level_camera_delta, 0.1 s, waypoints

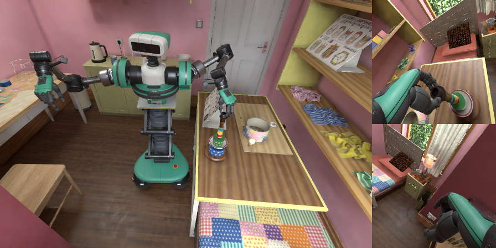R -597 496 718, 17 99 1, 12 -1 -99, 39, tips 15 10 125, 15 83 126, 6 44 74, -10 40 66, -21 39 59. L 233 584 799, 1 100 1, -57 -1 82, 23, tips 16 -29 123, 24 -67 125, 6 -68 124, -10 -40 61, -21 -40 55. Base. Camera 1705, 2 64 77, 100 -3 0

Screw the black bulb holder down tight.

R499500501501500499501t500500500i500501500m500500500r500500500l501500500 L500502500500543500486t501481494i499510497m500510496r500500497l500500498 B499500500
